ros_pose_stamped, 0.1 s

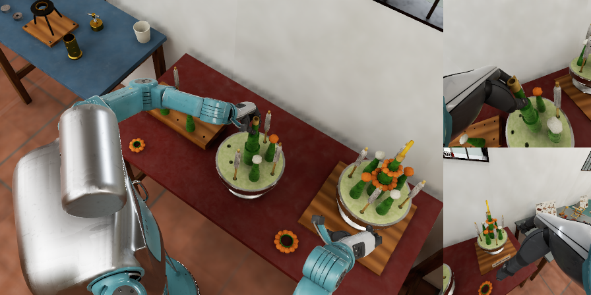R 573 -236 552, 17 55 -82, 96 -29 0, 96, tips 15 -12 123, 21 106 124, 4 106 125. L 531 222 365, 28 -26 -92, -75 -67 -4, 3, tips 20 -34 124, 21 -64 127, 5 -40 64. Camera 165 -466 1533, 18 48 -86, 94 -33 1
right_pose: {position: {x: 0.5735, y: -0.2360, z: 0.5522}, orientation: {x: -0.765, y: -0.568, z: -0.243, w: 0.182}}
right_gripper: {position: 0.0960}
right_thumb: {thumb_x: 0.0151, thumb_y: -0.0120, thumb_z: 0.1231}
right_index: {index_x: 0.0212, index_y: 0.1056, index_z: 0.1243}
right_middle: {middle_x: 0.0040, middle_y: 0.1063, middle_z: 0.1253}
left_pose: {position: {x: 0.5308, y: 0.2225, z: 0.3649}, orientation: {x: 0.893, y: -0.405, z: 0.187, w: 0.060}}
left_gripper: {position: 0.0027}
left_thumb: {thumb_x: 0.0197, thumb_y: -0.0343, thumb_z: 0.1242}
left_index: {index_x: 0.0214, index_y: -0.0641, index_z: 0.1265}
left_middle: {middle_x: 0.0052, middle_y: -0.0399, middle_z: 0.0644}

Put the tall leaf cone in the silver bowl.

right_pose: {position: {x: 0.5731, y: -0.2361, z: 0.5522}, orientation: {x: -0.765, y: -0.568, z: -0.243, w: 0.182}}
right_thumb: {thumb_x: 0.0150, thumb_y: -0.0120, thumb_z: 0.1231}
left_pose: {position: {x: 0.5308, y: 0.2225, z: 0.3599}, orientation: {x: 0.893, y: -0.405, z: 0.187, w: 0.060}}
left_gripper: {position: 0.0000}
left_thumb: {thumb_x: 0.0214, thumb_y: -0.0472, thumb_z: 0.1201}
left_index: {index_x: 0.0207, index_y: -0.0531, index_z: 0.1234}
left_middle: {middle_x: 0.0052, middle_y: -0.0399, middle_z: 0.0643}
